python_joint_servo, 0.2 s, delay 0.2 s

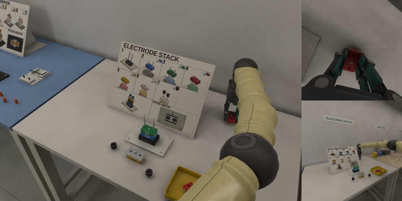R joints 98 19 64 41 113 81 0, 1032 -233 27, 0 0 -100, 33 -94 0, 31. Torso joints 580. Base. Camera 200 -351 744, 65 41 -64, 54 -84 1
arm.servo_j([1.713, 0.324, 1.110, 0.720, 1.976, 1.407, -0.003])
arm.gripper.move(0.031)
torso.move(0.580)
base.move(0.000, 0.000, 0.000)

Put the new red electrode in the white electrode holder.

arm.servo_j([1.736, 0.323, 1.115, 0.718, 1.981, 1.434, -0.005])
arm.gripper.move(0.000)
